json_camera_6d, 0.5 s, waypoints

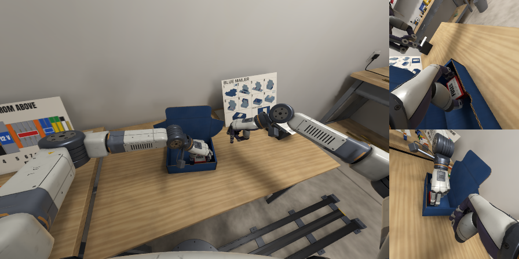R 175 53 598, -19 74 65, -90 -40 20, 0, tips 21 44 80, 18 47 124, 6 43 74, -10 40 66, -22 39 60. L 26 148 651, -2 59 81, -100 6 -7, 53, tips 15 -13 124, 24 -81 126, 7 -80 126, -10 -43 56, -22 -42 51. Base. Head 0 45. Camera 616, 0 -71 -71
{"right": {"position": [0.175, 0.053, 0.598], "rotation": [-0.406, 0.546, -0.733, -0.895, -0.400, 0.197], "gripper": 0.000, "thumb": [0.021, 0.044, 0.080], "index": [0.018, 0.047, 0.124], "middle": [0.006, 0.043, 0.074], "ring": [-0.010, 0.040, 0.066], "little": [-0.022, 0.039, 0.060]}, "left": {"position": [0.026, 0.148, 0.651], "rotation": [0.090, 0.807, -0.584, -0.996, 0.064, -0.065], "gripper": 0.053, "thumb": [0.015, -0.013, 0.124], "index": [0.024, -0.081, 0.126], "middle": [0.007, -0.080, 0.126], "ring": [-0.010, -0.043, 0.056], "little": [-0.022, -0.042, 0.051]}, "base": [0.000, 0.000, 0.000], "head": [-0.001, 0.786]}

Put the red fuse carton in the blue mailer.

{"right": {"position": [0.175, 0.053, 0.598], "rotation": [-0.406, 0.546, -0.733, -0.895, -0.400, 0.197], "gripper": 0.000, "thumb": [0.021, 0.044, 0.080], "index": [0.017, 0.048, 0.124], "middle": [0.006, 0.043, 0.074], "ring": [-0.010, 0.040, 0.066], "little": [-0.022, 0.039, 0.060]}, "left": {"position": [0.026, 0.170, 0.674], "rotation": [0.089, 0.810, -0.580, -0.996, 0.065, -0.063], "gripper": 0.038, "thumb": [0.016, -0.033, 0.121], "index": [0.023, -0.072, 0.124], "middle": [0.006, -0.066, 0.122], "ring": [-0.010, -0.044, 0.055], "little": [-0.021, -0.041, 0.052]}, "base": [0.000, 0.000, 0.000], "head": [-0.014, 0.783]}
